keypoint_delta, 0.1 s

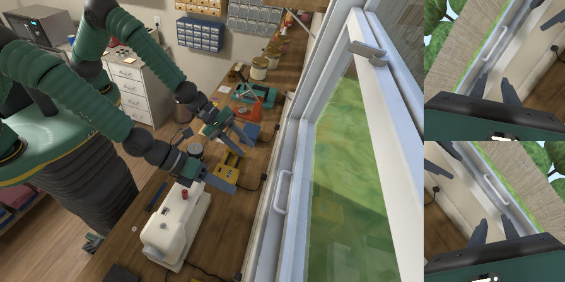R 62 490 294, 84 52 -14, 35 -72 -59, 35. L 130 493 446, 75 52 -41, -61 78 -14, 35. Base. Camera 1877, 3 72 69, 100 -4 0

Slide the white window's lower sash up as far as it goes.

R502501500504494494500498502 L500501499506493500498499498 B500500500
